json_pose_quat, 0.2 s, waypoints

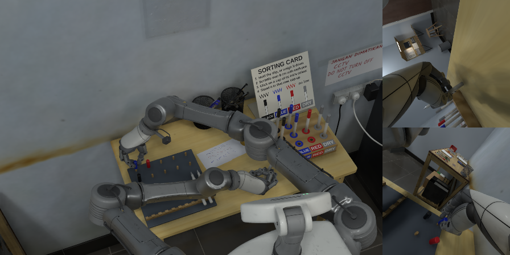R 678 226 58, 0 0 -100, 6 100 0, 4, tips 17 39 135, 26 60 135, 7 60 136, -11 44 71. L 477 -173 51, 57 -77 -31, 82 54 17, 4, tips 17 -42 133, 26 -62 135, 7 -62 135, -11 -39 65. Base. Camera -451 394 1602, 60 -20 -77, -35 -94 -3
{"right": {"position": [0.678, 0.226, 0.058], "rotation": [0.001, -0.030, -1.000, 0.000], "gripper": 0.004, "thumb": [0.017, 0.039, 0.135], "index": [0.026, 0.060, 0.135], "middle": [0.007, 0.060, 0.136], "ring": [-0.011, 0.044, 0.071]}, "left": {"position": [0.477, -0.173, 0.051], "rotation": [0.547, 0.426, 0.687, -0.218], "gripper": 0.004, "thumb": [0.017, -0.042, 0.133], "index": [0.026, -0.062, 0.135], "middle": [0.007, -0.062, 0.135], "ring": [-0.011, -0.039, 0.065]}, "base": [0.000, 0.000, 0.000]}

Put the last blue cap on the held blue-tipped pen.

{"right": {"position": [0.665, 0.158, 0.102], "rotation": [0.002, -0.030, -1.000, 0.000], "gripper": 0.000, "thumb": [0.018, 0.054, 0.130], "index": [0.024, 0.051, 0.132], "middle": [0.006, 0.052, 0.132], "ring": [-0.011, 0.044, 0.066]}, "left": {"position": [0.477, -0.172, 0.052], "rotation": [0.546, 0.426, 0.688, -0.218], "gripper": 0.000, "thumb": [0.019, -0.068, 0.121], "index": [0.023, -0.047, 0.129], "middle": [0.006, -0.048, 0.128]}, "base": [0.000, 0.001, 0.000]}
